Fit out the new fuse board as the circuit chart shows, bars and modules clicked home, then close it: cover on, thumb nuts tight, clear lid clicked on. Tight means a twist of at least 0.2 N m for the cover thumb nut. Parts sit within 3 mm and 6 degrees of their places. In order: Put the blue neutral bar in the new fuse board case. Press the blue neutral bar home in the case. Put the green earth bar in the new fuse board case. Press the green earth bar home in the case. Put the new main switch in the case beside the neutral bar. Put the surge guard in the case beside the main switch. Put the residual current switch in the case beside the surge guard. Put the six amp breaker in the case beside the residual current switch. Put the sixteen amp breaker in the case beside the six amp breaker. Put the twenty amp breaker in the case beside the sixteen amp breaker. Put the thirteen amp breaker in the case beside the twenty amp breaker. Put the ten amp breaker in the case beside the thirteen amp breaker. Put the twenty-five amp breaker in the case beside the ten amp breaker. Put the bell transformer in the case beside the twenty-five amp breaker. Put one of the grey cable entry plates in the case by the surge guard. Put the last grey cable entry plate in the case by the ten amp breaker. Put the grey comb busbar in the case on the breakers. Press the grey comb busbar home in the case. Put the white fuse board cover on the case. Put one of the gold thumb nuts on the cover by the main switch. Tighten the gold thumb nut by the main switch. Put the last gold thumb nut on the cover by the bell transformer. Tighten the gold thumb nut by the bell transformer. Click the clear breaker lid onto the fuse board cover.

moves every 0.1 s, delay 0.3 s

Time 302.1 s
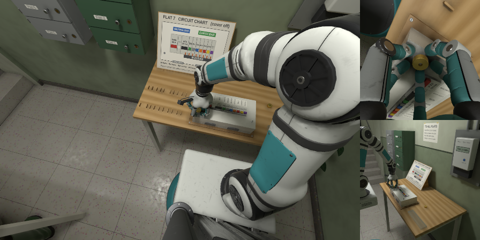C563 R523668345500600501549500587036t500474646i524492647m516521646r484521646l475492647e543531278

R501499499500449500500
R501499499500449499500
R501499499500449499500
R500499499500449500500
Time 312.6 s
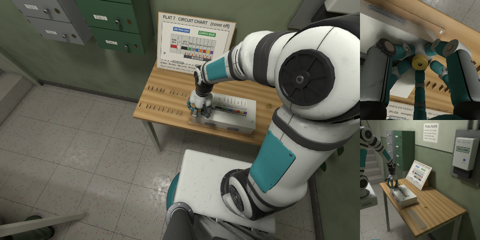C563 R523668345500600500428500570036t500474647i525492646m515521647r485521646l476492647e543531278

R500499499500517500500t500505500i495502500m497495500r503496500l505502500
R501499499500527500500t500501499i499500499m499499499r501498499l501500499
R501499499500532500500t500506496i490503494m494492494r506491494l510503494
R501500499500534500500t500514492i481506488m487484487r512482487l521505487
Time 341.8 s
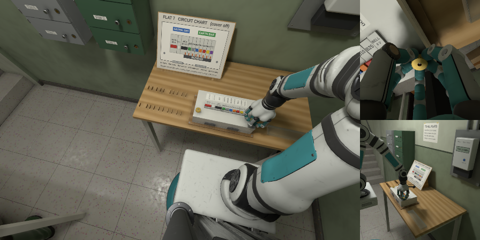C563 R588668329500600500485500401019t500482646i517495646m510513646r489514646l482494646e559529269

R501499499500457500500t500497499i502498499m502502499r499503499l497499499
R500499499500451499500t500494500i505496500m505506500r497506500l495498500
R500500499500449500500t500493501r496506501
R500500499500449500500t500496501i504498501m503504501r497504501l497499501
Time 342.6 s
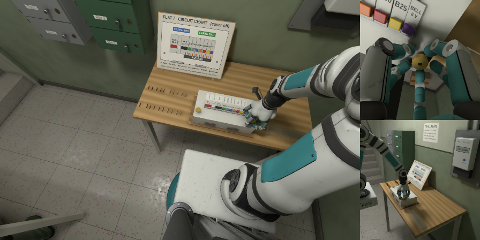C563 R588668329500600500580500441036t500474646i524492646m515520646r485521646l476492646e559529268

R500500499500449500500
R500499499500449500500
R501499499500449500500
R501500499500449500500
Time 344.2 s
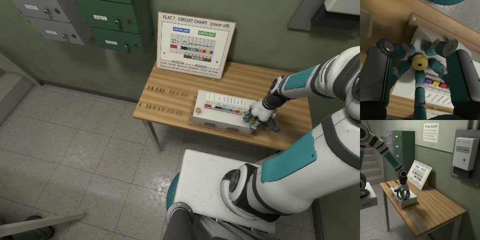C563 R588668329500600500421500561036t500474647i524492646m516521647r484521646l475492646e559529268

R500499499501449500500
R501499499500449500500
R501500499500449500500
R500500499500464500500
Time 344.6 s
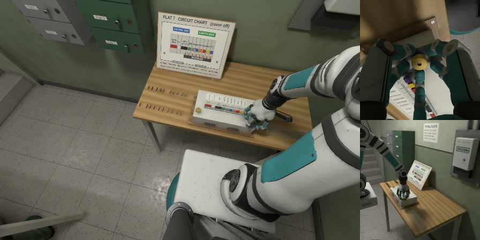C563 R588668329500600500401500488036t500474647i524492646m516521647r484521646l475492646e559529268

R500499499500485500500
hold
hold
R501500499501501500500t500501500m499499500
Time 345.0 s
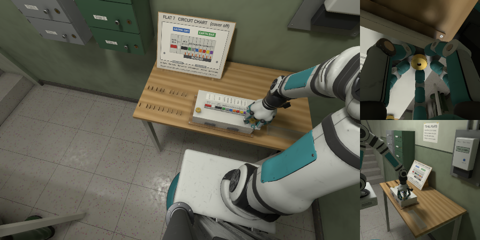C563 R588668329500600500431499428036t500474647i524492646m516521647r484521646l475492646e559529268

R501500499501502500500t500504500i497501500m497497500r502497500l503501500
R500499499500503500500t500505500i494502500m497496500r504494500l507502500
R500499500500506500500t500505500i491503500m497496500r506492500l509503500
R500500500500517500500t500505500i496502500m497496500r503496500l505501500
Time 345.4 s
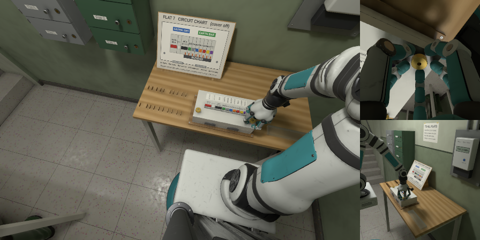C563 R588668329500600500433500426036t500474647i524492646m516521647r484521646l475492646e559529268

R500500499500529500500t500505500i496502500m497496500r503496500
R501499499500540500500t500502499i496501498m497496498r502497498l505501498
R501499499500547500500t500510494i485505491m490487491r510487491l516505491
R500500499500550500500t500518488i475508482m484479482r516478481l526509482
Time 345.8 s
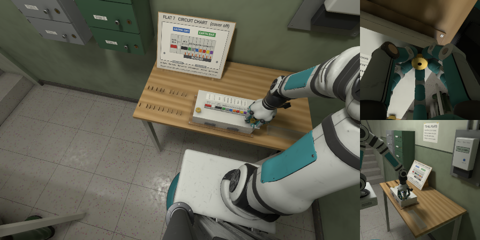C563 R588668329500600500423500436024t500480647i518494647m512517647r489515647l481494647e559529268

R500499499500551500500t500521486i472509479m482476478r518475478l529510478
R501498498500552501500
R501498498500552501500
R500498499500551500500r517475479
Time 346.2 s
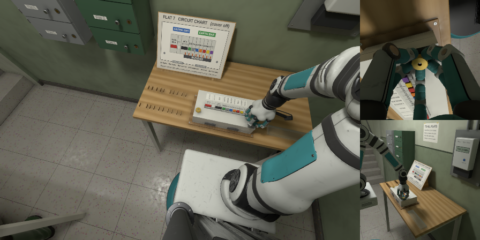C563 R588668329500600500400500497019t500482646i516495646m511514646r490514646l483494646e559529268

R500498499500551500500t500519488l527511480
R501498499500551500500
R501498499500551500500
R501498499500552500500m480478479
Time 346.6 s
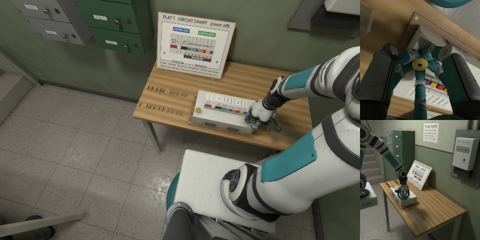C563 R588668329500600500427500569018t500483645i516495645m512513646r491514646l484494645e559529268

R501498499500552500500
R501498499500551500500
R501498499500551501500
R501498499500551501500
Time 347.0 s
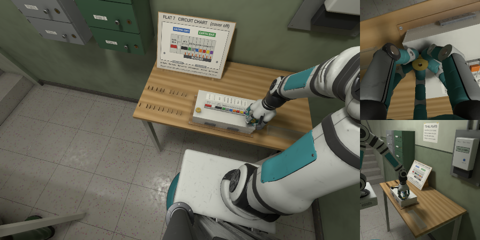C563 R588668329500600500497500600018t500483645i516495645m512513646r491514646l484495645e559529268

R501498498500551500500
R501497498500551500500
R501497498500552500500i472507480m479479479r516474478l526512480
R501498498500552500500
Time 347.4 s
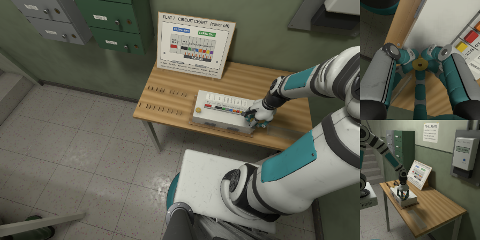C563 R588668329500600500568500573018t500483645i516495645m511513646r491514646l484495645e559529269

R501498498500551500500
R501497498500551500500
R501497498500551500500
R501497498500551500500
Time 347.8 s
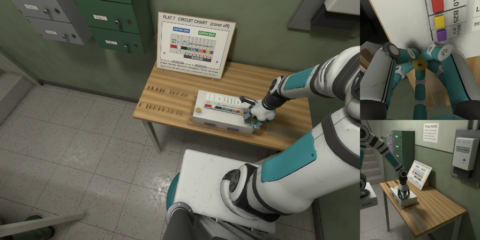C563 R588668329500600500600500504018t500483645i516495645m511514646r490514646l484495645e559529268

R501497498500551500500
R500497498500551500500
R500497498500552500500
R500497498500551500500
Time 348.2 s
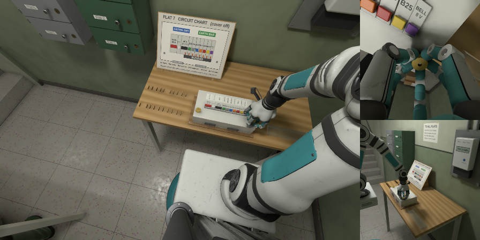C563 R588668329500600500574500433018t500483645i516495645m510514646r490514646l483494645e559529268

R500497498500539500500
R500497498500523500500
R500497498500510500500m481478479l526514480
R500497498500503500500
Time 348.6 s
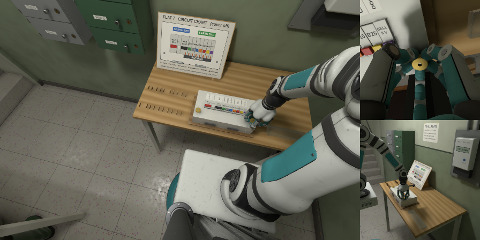C563 R588668329500600500505500400018t500483645i516495645m510514646r490514646l483494645e559529268

hold
hold
R500498498t500513492i481505488m486485487r511482487l518509488
R500498498500498500500t500503499i495501498m497496498r503495498l505502498
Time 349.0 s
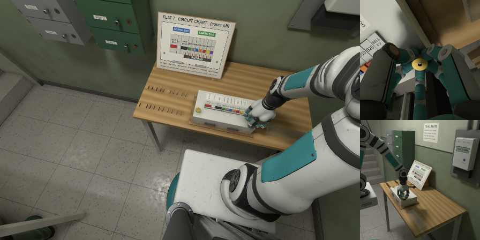C563 R588668329500600500483500401018t500483645i516495645m510514646r490514646l483495645e559529268

R500498498500494500500t500499500i501500500m500501500r500501500l499500500
R500498498500489500500
R500499499500478500500t500500499i500500499m500501499r500501499
R500499499500466500500t500500499i500500499r500501499l500501499
R501499499500457500500t500497499i502498499m502502499r498503499l497500499
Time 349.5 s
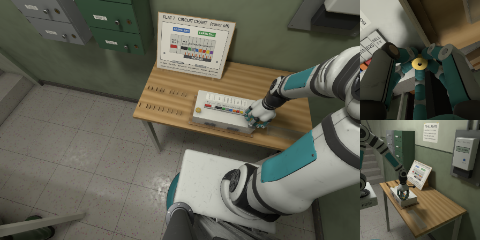C563 R588668329500600500489500401022t500481646i518494646m512515646r489515646l482493646e559529268

R501499499500451500500t500494500i505497500m504504501r496505500l494499500
R500500499500449500500t500493500i506497500r496505500
R500500499500449500500t500496501i504499501m502503501r497503501l496499501
R500499499500449500500t500499501
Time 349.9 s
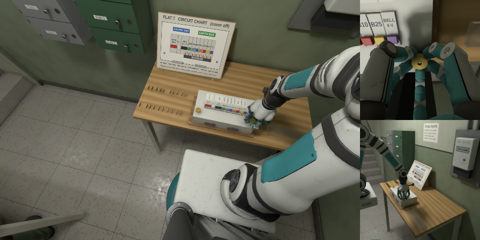C563 R588668329500600500542500409026t500479645i520494645m512517645r488517645l480494645e559529268

R501499499500449500500
R501499499500449501500m501501500
R501500499500449501500
R500500499501448500500
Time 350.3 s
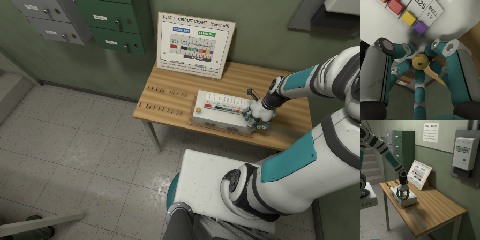C563 R588668329500600500594500465035t500474646i524492646m515520646r485521646l475493646e559529268

R500499499501448500500
R500499499500449500500
R501499500500449500500
R501500500500449500500
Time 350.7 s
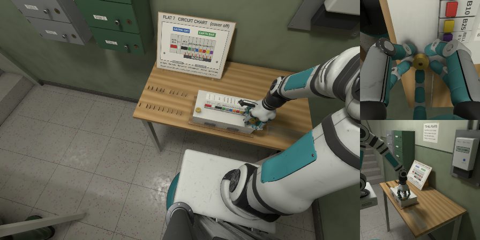C563 R588668329500600500591500542036t500474646i524492646m515521646r485521646l475493646e559529268

R500500499500449500500
R500499499500449500500
R500499499500449500500
R501499499500449499500
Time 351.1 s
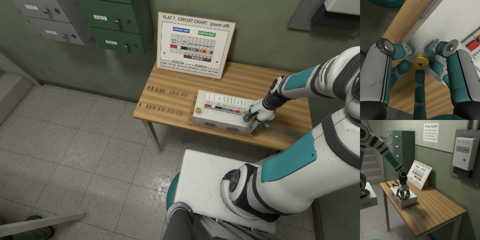C563 R588668329500600500536500593036t500474646i524492646m516521646r485521646l475493646e559529268

R501499499500449500500
R500499499500449500500
R500500499501449500500
R500500499501448500500
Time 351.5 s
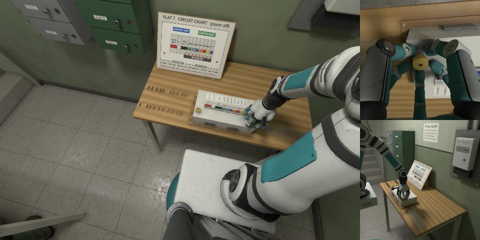C563 R588668329500600500460500591036t500474646i524492646m516521646r485521646l475493646e559529268

R501499499500448500500
R501499500500449500500
R500500500500449500500
R500500499500449500500
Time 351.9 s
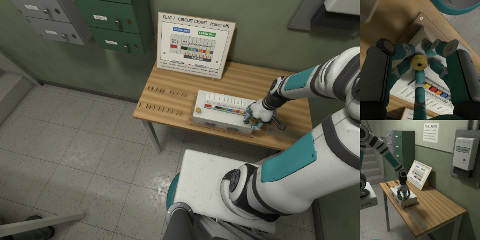C563 R588668329500600500407500536036t500474646i524492646m516521646r485521646l475493646e559529268

R500499499500449500500
R501499499501450500500
R501499499501464500500
R500499499500485500500
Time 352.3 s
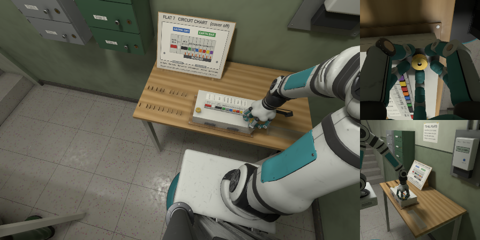C563 R588668329500600500408499460036t500474646i524492646m516521646r485521646l475493646e559529269

R500499499
hold
R501500499
Rt500504500i497501500m498497500r502498500l504501500
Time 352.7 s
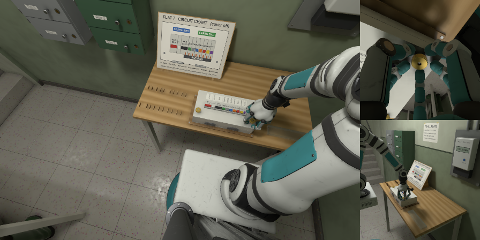C563 R588668329500600500433500426036t500474646i524492646m516521646r485521646l475493646e559529268

R500500499500501500500t500507500i493502500m496494500r504495500l507502500
R500499499500503500500t500505500m494492500r506492500l504501500
R500499499500505500500t500505500m497496500r503497500l505501500
R501499499500513500500t500505500i496501500m497497500r503496500l501500500
R501499499500525500500t500505497i494502496m496495496r504495496l508502496
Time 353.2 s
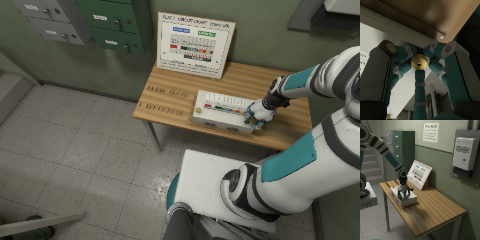C563 R588668329500600500432500427028t500479647i521493647m513518647r487518646l479494647e559529269

R500500499500537500500t500511493i484505490m489486489r510486490l518505489
R500500499500545500500t500515490i479507486m486481485r513481485l523507485
R501499499500550500500t500517489i477508484m484480483r514479483l525508483
R501498499500551500500t500519488i475508482m482478481r516477481l527509481
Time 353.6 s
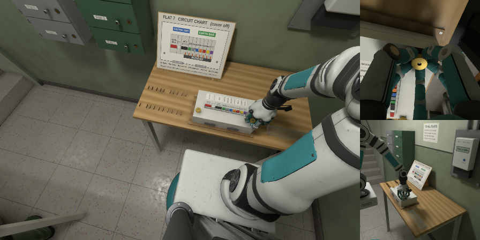C563 R588668329500600500414500449021t500481646i517494646m511514646r490515646l481494646e559529268

R501498499500551500500t500520488i474508481m481477480r516476480l528510480
R501498499500552500500t500519488m481477479
R501498499500552500500
R501498499500551500500l527511480
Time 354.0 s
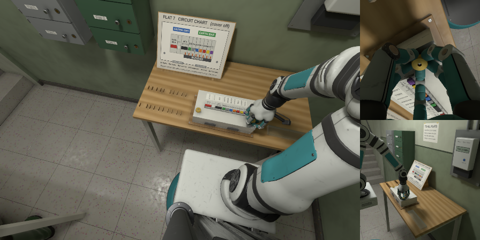C563 R588668329500600500402500522018t500483645i516495645m511513645r490514645l483494645e559529269

R501498499500551500500
R501498499500551500500
R501498499500551500500
R501498498500551500500
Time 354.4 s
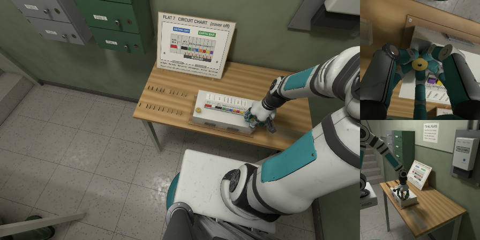C563 R588668329500600500446500584018t500483645i516496645m511513645r490514645l483494645e559529269

R501498498500551500500m480478479
R501498498500552500500
R501498498500552500500
R501498498500551501500
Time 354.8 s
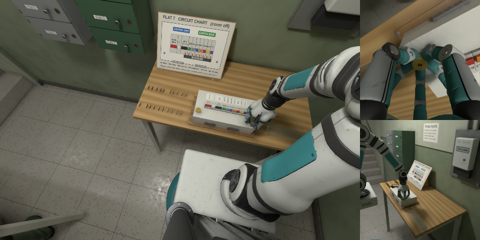C563 R588668329500600500521500598018t500483645i516496645m511513645r491514645l483495645e559529268

R501498498500551501500
R501498498500551500500
R501497498500551500500m479479479l527511480
R501497498500551500500
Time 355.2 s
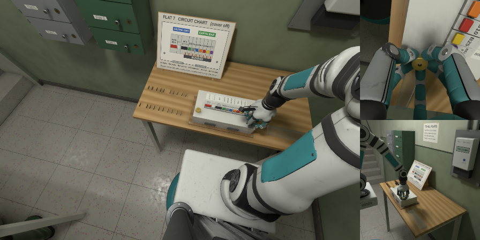C563 R588669329500600500584500555018t500483645i516495645m511513645r491514645l483495645e559529269

R501498498500552500500
R500498498500552500500
R500497498500551500500
R500497498500551501500
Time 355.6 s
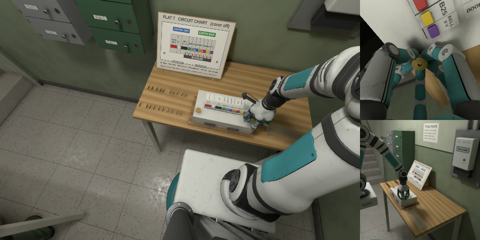C563 R588669329500600500598500480018t500483645i516495645m511513645r491514645l483495645e559529268

R500497498500551501500
R500497498500551500500m479479479l527512480
R500497498500551500500
R500497498500544500500
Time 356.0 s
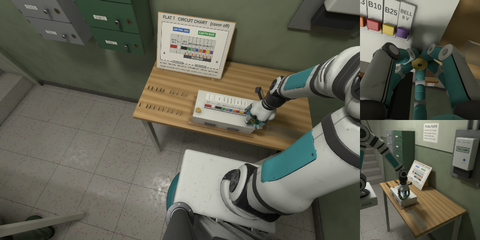C563 R588669329500600500555500417018t500483645i516496645m511513645r490514645l483495645e559529269

R500497498500528500500
R500497498500513500500
hold
hold
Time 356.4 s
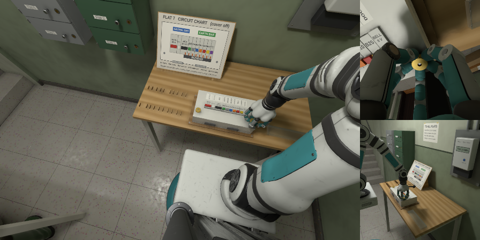C563 R588669329500600500490500400018t500483645i516496645m510513645r490514645l482495645e559529269

R500498498t500516491i478506486m483482484r513480484l523510485
R500498498500498500500t500506497i491502495m493493495r505492495l509504495
R500498498500495500500t500499500i501500500m500500501r500500501l500500501
R500498499500490500500m500501500r500501500l499500500
R500499499500478500500t500500499m500501499
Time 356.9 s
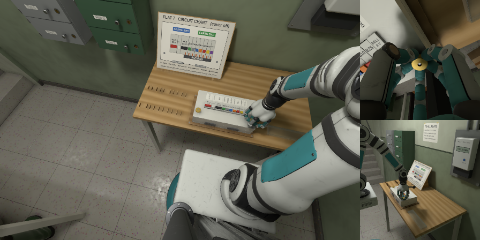C563 R588669329500600500483500401018t500483645i516496645m510513645r490514645l482495645e559529269

R500499499500465500500t500500499i500500499m500500499r500501499l500501499
R500499499500456500500t500498499i501499499m502501499r499502499l498500499
R500499499500451500500t500495500i504497500m504505500r497505500l496498500
R500500499500449500500t500493501i505496501r496506501
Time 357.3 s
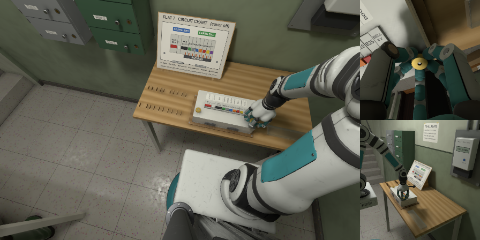C563 R588668329500600500501500400022t500480646i519496646m511515646r489515646l480494646e559529269

R500500499501449500500t500495501i505497501m503505501r497504501l496498501
R501499499500449500500t500498501
R501499499500449500500
R500500499500449500500
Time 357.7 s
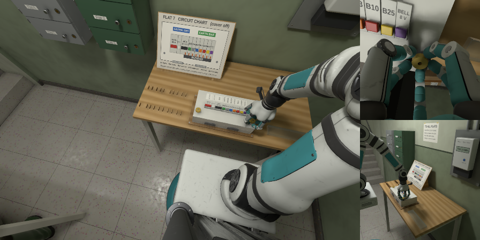C563 R588668329500600500567500425031t500476645i522493645m514518645r486519646l478493646e559529269

R500500499500449500500
R501499499500449500500
R501499499500449500500
R501499499500449500500
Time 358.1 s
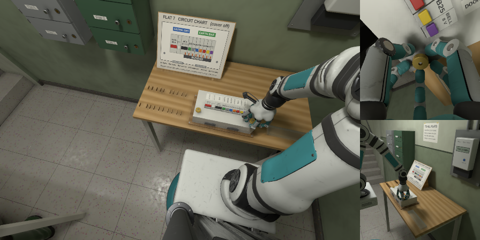C563 R588668329500600500600500494036t500474646i525492646m515521646r485521646l476492646e559529269

R500499500500449500500
R500499500500449500500
R500500499500448500500
R501500499500449500500
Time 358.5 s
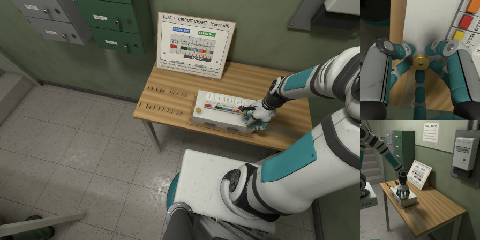C563 R588668329500600500575500566036t500474646i525492646m515521646r485521646l475492646e559529268

R501499499500449500500
R500499499500449500500
R500499499500449500500
R500500499500449500500
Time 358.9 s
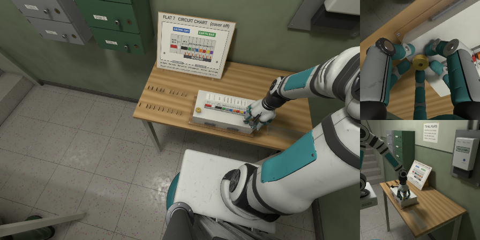C563 R588668329500600500507500600036t500474646i525492646m515521646r485521646l475492646e559529269

R501500499500449500500
R501499499500449500500
R500499500500449500500
R500499500501448500500
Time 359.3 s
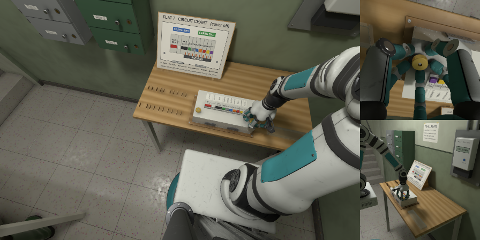C563 R588668329500600500435500576036t500474646i525492646m515521646r485521646l475492646e559529269

R500499499501448500500
R501499498500449499500
R501500499500449499500
R500500499500450500500
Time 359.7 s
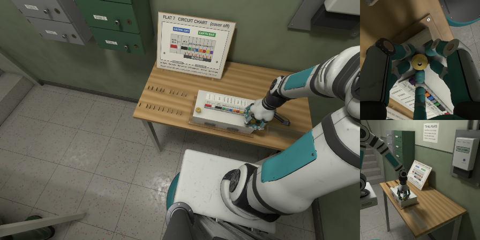C563 R588668329499600500400499508036t500474646i525492646m515521646r485521646l475492646e559529269

R500499499500465500500
R500499499500485500500
hold
hold
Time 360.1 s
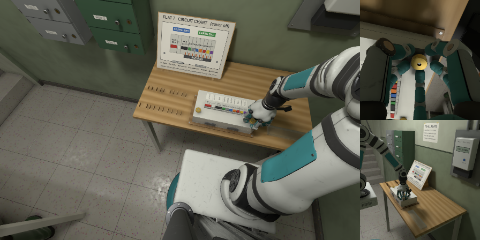C563 R588668329500600500423500436036t500474646i525492646m515521646r485521646l475492646e559529269

hold
R501500499500502500500t500504500i497501500m498498500r502497500l504501500
R501500499500504500500t500507500i494502500m496495500r504494500l507502500
R501499500501507500500t500508500i491503500m494492500r505492500l505501500
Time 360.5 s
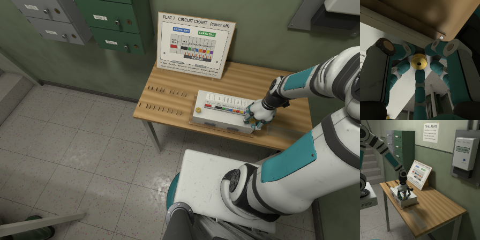C563 R588668329500600500432500426036t500474646i525492646m515521646r485521646l475492646e559529269

R500499500501516500500t500505500i496501500m497497500r503496500l505502500
R500499499500528500500t500504500i496501500m497496500r503496500l505502500
R500499499500540501500t500504498i495502498m496495497r504495497l506502497
R501500499500548501500t500513492i483506490m489485489r510484489l518505489
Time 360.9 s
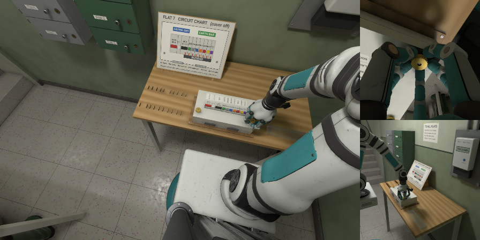C563 R588668329500600500426500433023t500480647i519494646m512516647r488516647l480494647e559529268

R501500498500551500500t500521486i474509481m482477480r516476480l527508480
R501499499500551500500t500521486i473509480m481476478r517475478l528509479
R500499499500551500500t500521487
R500498499500551500500i473507481l527510480
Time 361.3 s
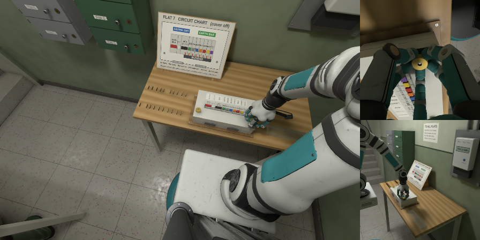C563 R588668329500600500401500490019t500482646i516495646m511514646r490514646l483494646e559529269

R501498499500551500500
R501498499500551500500l527511480
R501498499500551500500
R501498499500552501500
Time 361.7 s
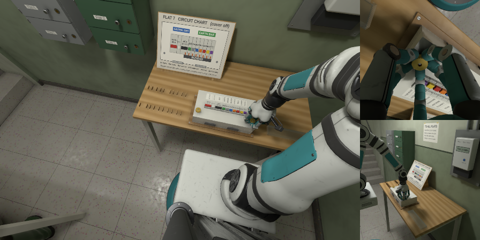C563 R588669329500600500422500562018t500483645i516496645m511513645r490514646l484494645e559529269

R501498499500552501500
R501498498500551500500
R501498498500551500500
R501498498500551500500
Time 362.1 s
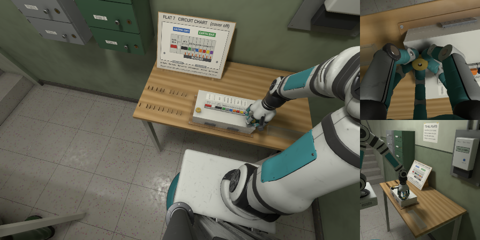C563 R588669329500600500489500599018t500483645i516496645m511513645r490514646l484494645e559529269

R501498498500551500500
R501498498500551500500i473506481m479478479r517475478
R501498498500551500500
R501498498500552500500
